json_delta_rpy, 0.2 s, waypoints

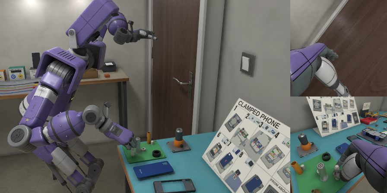R 417 -298 70, 28 48 -83, 87 -50 0, 1, tips 15 35 124, 16 58 125, 6 44 67, -10 40 59. L 443 297 447, 94 27 -22, 25 -96 -10, 96, tips 15 12 123, 21 -106 124, 4 -106 125, -13 -107 122. Base. Camera 612 -1295 664, -13 93 -35, 99 14 0

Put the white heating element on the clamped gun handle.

{"right": {"position": {"x": 0.1, "y": 0.0, "z": 16.8}, "thumb": {"thumb_x": 0.6, "thumb_y": 7.0, "thumb_z": -2.1}, "index": {"index_x": 0.8, "index_y": -6.1, "index_z": -2.0}, "middle": {"middle_x": 0.0, "middle_y": 0.0, "middle_z": -2.7}, "ring": {"ring_x": 0.0, "ring_y": 1.1, "ring_z": -2.1}}, "left": {"position": {"x": -0.1, "y": 0.1, "z": -0.1}}}
